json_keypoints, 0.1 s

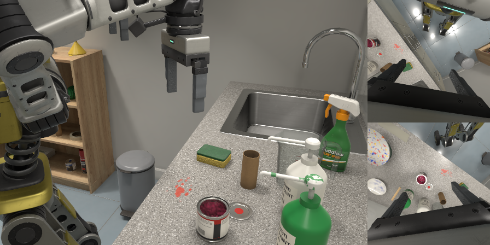R 306 -403 317, 0 0 -100, 0 100 0, 110. L 276 -45 388, 0 0 -100, 0 100 0, 110. Camera 52 -932 531, 39 82 -42, 90 -43 0
{"right": {"points": [305.9, -402.7, 437.3, 305.9, -467.7, 317.3, 305.9, -337.7, 317.3]}, "left": {"points": [275.8, -44.7, 508.1, 275.8, 20.1, 387.9, 276.0, -109.9, 388.2]}}

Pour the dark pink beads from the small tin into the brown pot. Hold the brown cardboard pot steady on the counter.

{}
